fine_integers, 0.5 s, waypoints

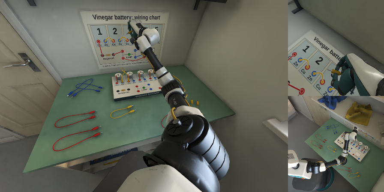R 622 -608 1207, 78 -28 -56, 56 -9 82, 2, tips 18 34 106, 18 56 108, 7 45 63, -10 43 56, -22 42 51. Base. Head -51 45. Camera 70 -73 1403, 40 -54 -74, -77 -64 4
62240,-60824,120672,17570,13805,6295,166,1810,3419,10620,1848,5649,10800,657,4520,6253,-1021,4299,5600,-2198,4192,5082,0,0,0,-8817,7848

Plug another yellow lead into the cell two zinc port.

62679,-60863,120387,17575,13863,6185,0,1814,4151,10220,1958,4994,10461,659,4442,6317,-1069,4259,5554,-2149,4158,5108,103,119,22,-8805,7848
